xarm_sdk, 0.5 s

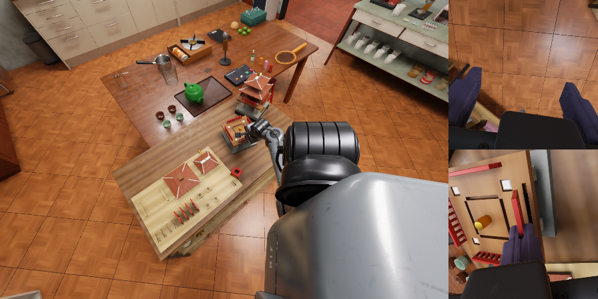R 143 -632 956, 20 -37 -91, -53 74 -42, 4. L 321 479 1028, 0 0 -100, 0 -100 0, 94. Base. Head -80 60. Camera 172 -66 1772, 9 -49 -87, -98 -18 0
right.set_servo_cartesian([143.3, -631.8, 955.9, -155.1, -2.6, -145.6])
right.set_gripper_position(33)
left.set_servo_cartesian([320.6, 479.4, 1027.7, 180.0, 0.0, 0.0])
left.set_gripper_position(850)
base.move(0.0, 0.0, 0.0)
head.move(-79.6, 60.1)

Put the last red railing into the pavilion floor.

right.set_servo_cartesian([141.8, -633.4, 944.0, -155.0, -2.7, -145.7])
right.set_gripper_position(0)
left.set_servo_cartesian([320.5, 479.9, 1027.9, 180.0, 0.0, 0.0])
base.move(0.1, 0.1, 0.0)
head.move(-79.5, 60.1)
